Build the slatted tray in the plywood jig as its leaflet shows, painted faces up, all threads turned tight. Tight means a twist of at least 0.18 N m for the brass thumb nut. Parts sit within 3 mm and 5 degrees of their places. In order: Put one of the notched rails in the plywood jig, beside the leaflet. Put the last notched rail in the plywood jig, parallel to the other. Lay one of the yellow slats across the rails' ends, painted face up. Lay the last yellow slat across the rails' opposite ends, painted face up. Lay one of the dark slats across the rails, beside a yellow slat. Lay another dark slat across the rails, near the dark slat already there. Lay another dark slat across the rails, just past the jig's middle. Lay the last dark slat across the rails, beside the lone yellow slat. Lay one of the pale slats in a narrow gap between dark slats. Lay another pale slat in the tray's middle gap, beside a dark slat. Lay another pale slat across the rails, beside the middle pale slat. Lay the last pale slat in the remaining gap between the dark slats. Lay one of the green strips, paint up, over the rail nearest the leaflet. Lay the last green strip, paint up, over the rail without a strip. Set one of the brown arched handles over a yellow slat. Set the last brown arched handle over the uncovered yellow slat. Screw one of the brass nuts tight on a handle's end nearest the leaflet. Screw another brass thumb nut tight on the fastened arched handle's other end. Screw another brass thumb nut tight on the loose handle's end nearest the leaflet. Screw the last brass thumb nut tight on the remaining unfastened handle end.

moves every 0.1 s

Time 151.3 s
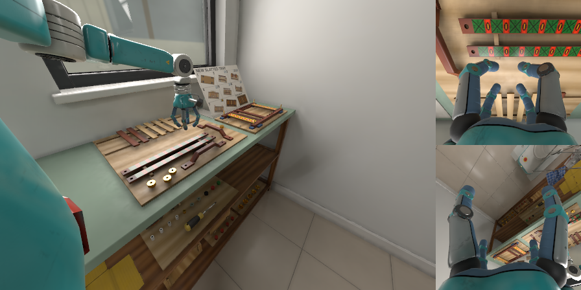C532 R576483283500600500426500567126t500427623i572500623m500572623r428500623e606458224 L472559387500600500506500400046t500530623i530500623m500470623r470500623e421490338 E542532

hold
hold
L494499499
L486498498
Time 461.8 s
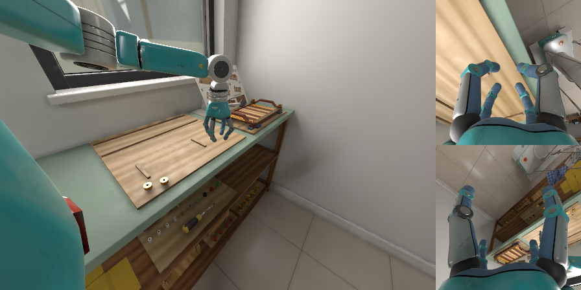C532 R576483283500600500426500567126t500427623i572500623m500572623r428500623e606458224 L502560362500600500593500463042t500528623i528500623m500472623r473500623e436494340 E542532

L456498456500454500500
L455498454500451500500
L455498452500450501500
L455498453500451501500
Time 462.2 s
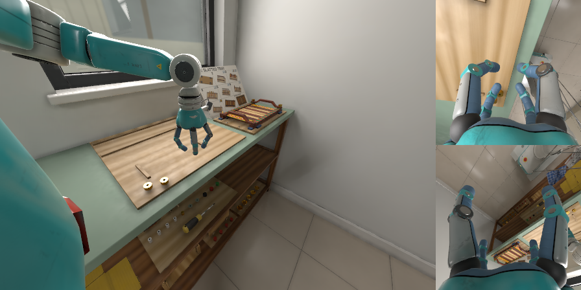C532 R576483283500600500426500567126t500427623i572500623m500572623r428500623e606458224 L483560342500600501595500533042t500528623i528500623m500472623r472500623e415491335 E542532

L456500454499452500500
L459504457499455500500
L467510465500464500500
L476515475500474500500
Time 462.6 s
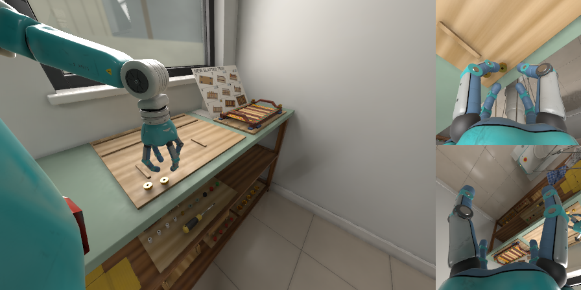C532 R576483283500600500426500567126t500427623i572500623m500572623r428500623e606458224 L467563326500600501561499580042t500528623i528500623m500472623r472500623e399486328 E542532

L487515487499485500500
L495512495
L499507499
hold
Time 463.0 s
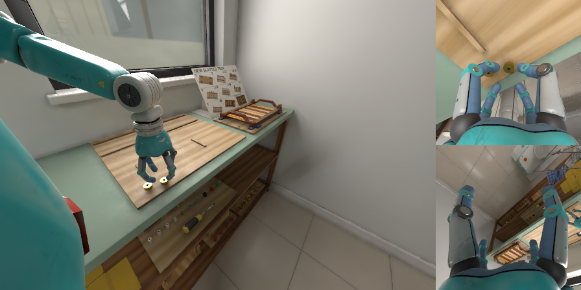C532 R576483283500600500426500567126t500427623i572500623m500572623r428500623e606458224 L464568324500600500553500585042t500528623i528500623m500472623r472500623e397488326 E542532

hold
hold
L500500499
L500503500501500500500
L500508500
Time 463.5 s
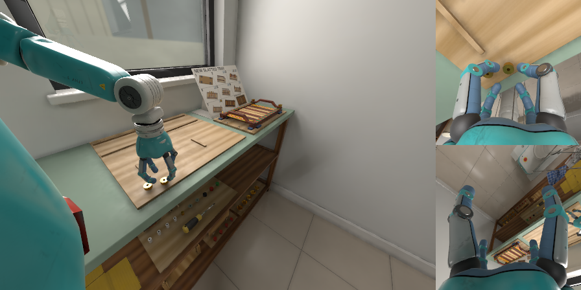C532 R576483283500600500426500567126t500427623i572500623m500572623r428500623e606458224 L465569324500600500553500585042t500528623i528500623m500472623r472500623e397489326 E542532

L499511499
L499512499
L499512499
L500509499
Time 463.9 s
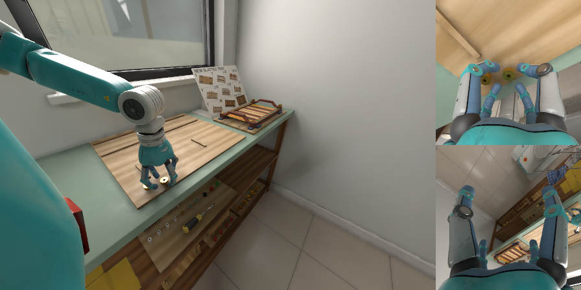C532 R576483283500600500426500567126t500427623i572500623m500572623r428500623e606458224 L464575324500600500553500584042t500528623i528500623m500472623r472500623e397493325 E542532

L500505500
L500502500
hold
hold
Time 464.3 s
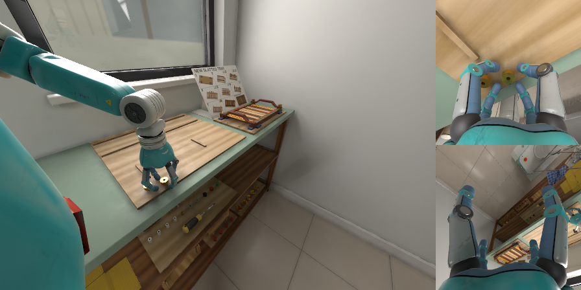C532 R576483283500600500426500567126t500427623i572500623m500572623r428500623e606458224 L465576324500600500553500585042t500528623i528500623m500472623r472500623e398494325 E542532

hold
hold
Lt500497500i496500500m500504500r505500500
Lt500496500m500505500r506500500
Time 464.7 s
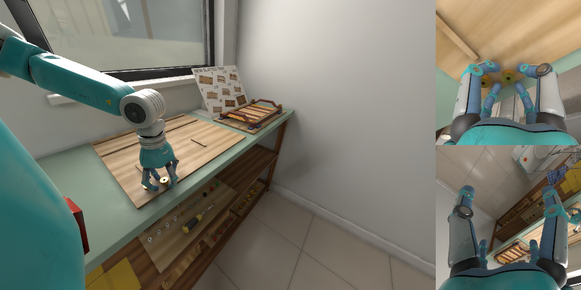C532 R576483283500600500426500567126t500427623i572500623m500572623r428500623e606458224 L465576324500600500553500585039t500526623i527500623m500474623r474500623e398494325 E542532

Li496500500m500505500
Lt500496500i496500500m500505500r506500499
Lt500496500i496500500m500505500r506500499
Lt500496500i496500500m500505500r505500500
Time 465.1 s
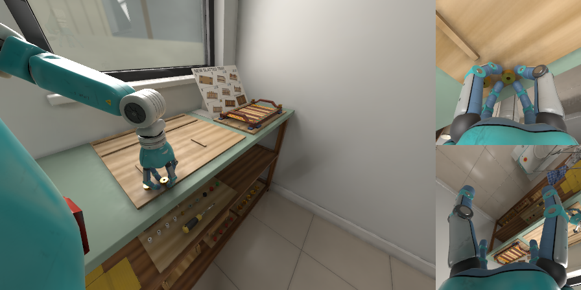C532 R576483283500600500426500567126t500427623i572500623m500572623r428500623e606458224 L465576324500600500553500585029t500521623i522500623m500479623r481500623e398494325 E542532

Lt500496500i495500500m500505500r505500500
Lt500496500m500505500r504500500
Lt500496500i495500500m500505500r505500500
Lt500500501i495500500m500505500r505500500
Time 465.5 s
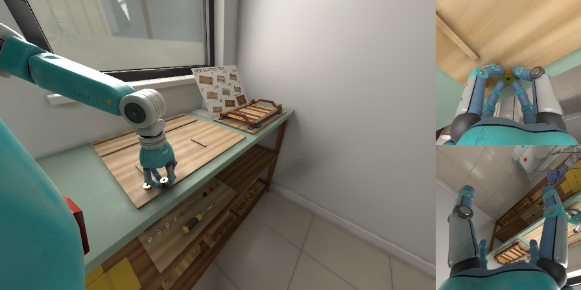C532 R576483283500600500426500567126t500427623i572500623m500572623r428500623e606458224 L465576324500600500553500585020t500518623i519500624m500484624r485500624e398494325 E542532

Li499500500m500502500r501500500
Lt500494497i491500495m500509495r509500495
Lt500487493i482500490m500517490r517500490
Lt500483491i477500486m500522486r522500486
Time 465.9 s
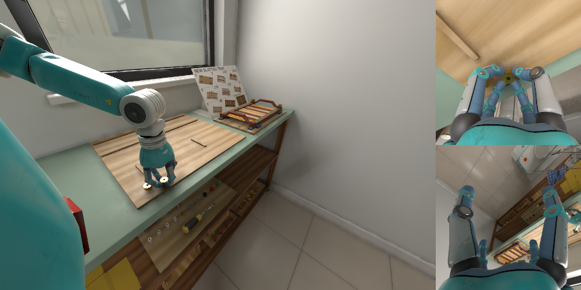C532 R576483283500600500426500567126t500427623i572500623m500572623r428500623e606458224 L465576324500600500553500585018t500517623i517500623m500486623r487500623e398494325 E542532

L500498500i478500487
L499494499m500519488r519500488
L499489500m500518489
L500480500i478501487
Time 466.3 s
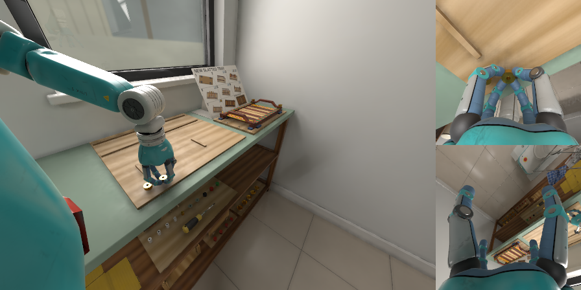C532 R576483283500600500426500567126t500427623i572500623m500572623r428500623e606458224 L464573324500600500553500585016t500517623i517500623m500488622r488500622e397493325 E542532

L500472500
L500468500
L500469500
L500476499t500484491i478501487m501518490r519501489
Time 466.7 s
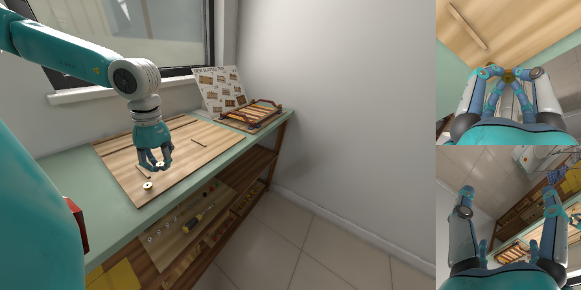C532 R576483283500600500426500567126t500427623i572500623m500572623r428500623e606458224 L465561324500600501553499584016t500517623i517500623m500488622r488500622e396484326 E542532

L500485499i477501487m501518490r518501489
L499492499i477501487m501518490r518502489
Li477502487m501518489r518502489
Li477502487m501518489r519502489
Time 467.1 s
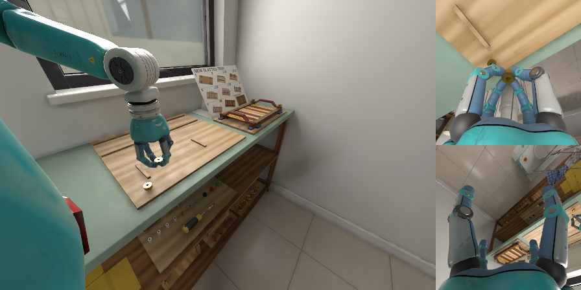C532 R576483283500600500426500567126t500427623i572500623m500572623r428500623e606458224 L464558324500600501553500584016t500517623i517500623m500487622r488500622e396481326 E542532

L500499500i477502487m501518489r518502489
Li477502487m501518490r518502489
Li477502487m501518490r518502489 B505500500
Li477502487m501518490r518502489 B516500500
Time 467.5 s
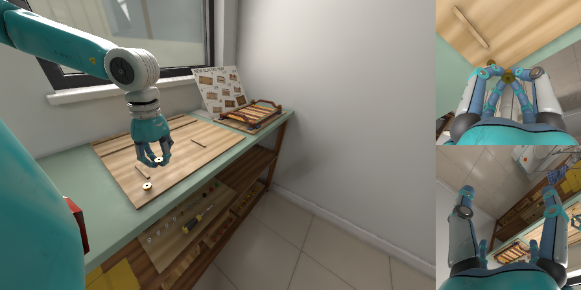C532 R576483283501600500426500567126t500427623i572500623m500572623r428500623e606458224 L465558324500600501553500584016t500517623i517500623m500487622r488500622e396482327 E542532

Li477502487m501518490r518502489 B528500500
Li477502486m501518489r518503489 B539500500
Li477503486m502518489r518503489 B548500500
Li477503487m502518490r518503489 B556500501
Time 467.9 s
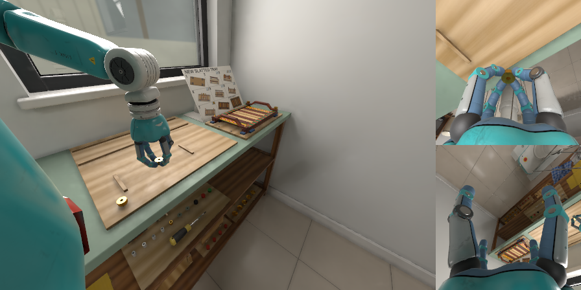C532 R576483283501600500426500567126t500427623i572500623m500572623r428500623e604458222 L465558324500600501553500584016t500517623i517500623m500487622r488500622e394482325 E542532

Li477503487m502518490r518503489 B562500501
Li477503487m502518490r518503489 B566500501
Li477503487m502518490r518503490 B567500501
Li477503487m502518490r518503490 B565500501
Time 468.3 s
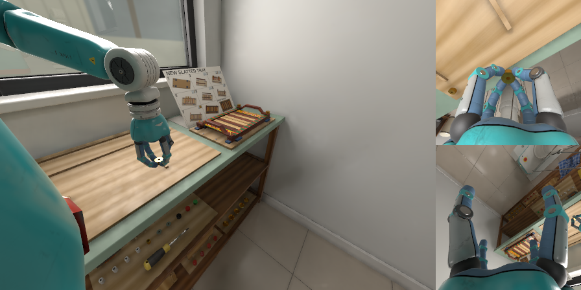C532 R576483283500600500426500567126t500427623i572500623m500572623r428500623e603458221 L465558324500600500553500585016t500517623i517500623m500487622r487500622e393481324 E542532

Li477503487m502518490r518503490 B561500501
Li477503487m502518490r518503489 B555500501
Li477503486m502518490r518503489 B547500501
Li477503486m502517490r518504489 B538500501
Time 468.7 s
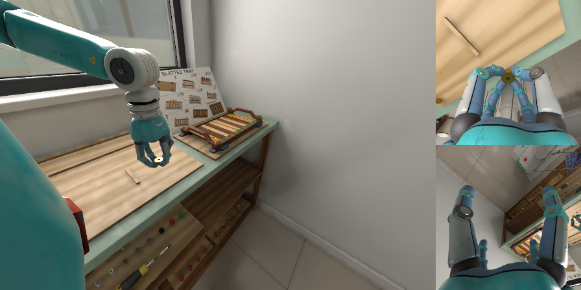C532 R576483283500600500426500567126t500427623i572500623m500572623r428500623e604458222 L464558324500600500553500585016t500517623i517500623m500487622r487500622e394481325 E542532

Li477503486m502517490r518504489 B526500501
Li477504486m502517490r518504489 B514500501
Li477504486m502517490r518504489
Li477504486m502517490r518504489
